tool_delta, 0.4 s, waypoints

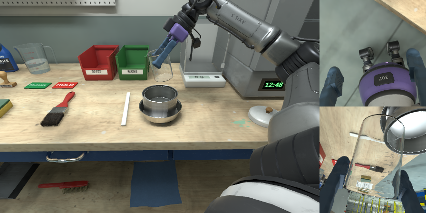R -7 165 532, -60 80 -2, 5 1 -100, 72. L -284 53 200, 0 100 0, 70 0 72, 100. Camera 348, 0 56 83, 100 0 0

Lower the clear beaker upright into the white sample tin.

R504563501500474502486 L500500500500500500500
